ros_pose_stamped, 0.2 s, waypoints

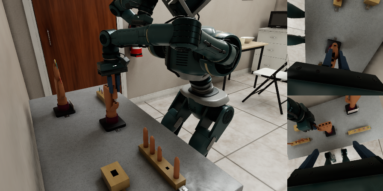R 294 -86 368, 43 0 -90, -1 -100 0, 110. L 462 36 202, 0 0 -100, 100 2 0, 19. Base. Camera 740 773 510, -45 -80 -40, -87 50 -3
right_pose: {position: {x: 0.2944, y: -0.0864, z: 0.3681}, orientation: {x: 0.976, y: -0.007, z: 0.218, w: 0.001}}
right_gripper: {position: 0.1100}
left_pose: {position: {x: 0.4615, y: 0.0361, z: 0.2018}, orientation: {x: -0.700, y: -0.714, z: -0.001, w: 0.001}}
left_gripper: {position: 0.0191}
base: {forward: 0.0000, left: 0.0000, turn_left: 0.000}

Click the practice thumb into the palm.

right_pose: {position: {x: 0.2942, y: -0.0866, z: 0.3685}, orientation: {x: 0.976, y: -0.009, z: 0.218, w: 0.002}}
left_pose: {position: {x: 0.4598, y: 0.0371, z: 0.1978}, orientation: {x: -0.703, y: -0.711, z: 0.000, w: -0.001}}
left_gripper: {position: 0.0000}
base: {forward: 0.0004, left: 0.0001, turn_left: -0.001}
